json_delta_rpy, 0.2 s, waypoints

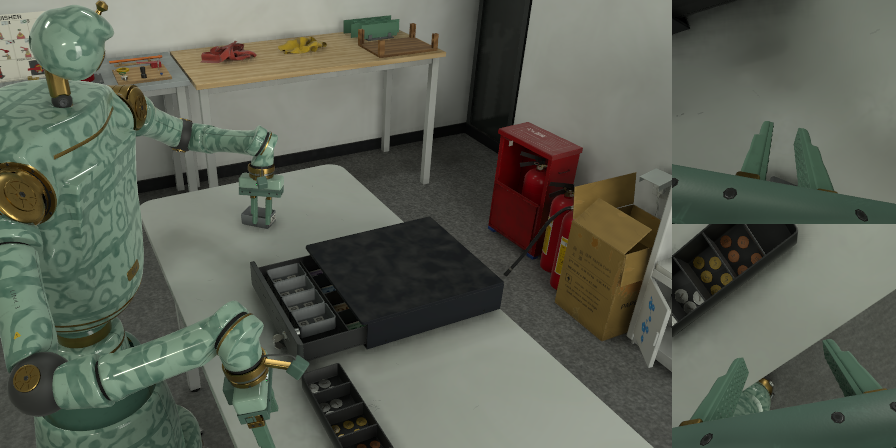R 539 -382 887, 21 3 -98, 16 -99 0, 80. L 363 343 851, -2 -14 -99, -100 -1 3, 24. Base. Camera 734 -1100 1713, -10 85 -51, 99 12 0

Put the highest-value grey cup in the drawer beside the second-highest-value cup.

{"right": {"position": {"x": 0.5, "y": 0.2, "z": 0.0}, "rotation": {"roll": -0.4, "pitch": 0.0, "yaw": -0.2}}, "left": {"position": {"x": -40.3, "y": 85.9, "z": -10.0}, "rotation": {"roll": -0.5, "pitch": -0.1, "yaw": -4.5}}, "base": {"forward": 0.0, "left": 0.5, "turn_left": -0.1}}
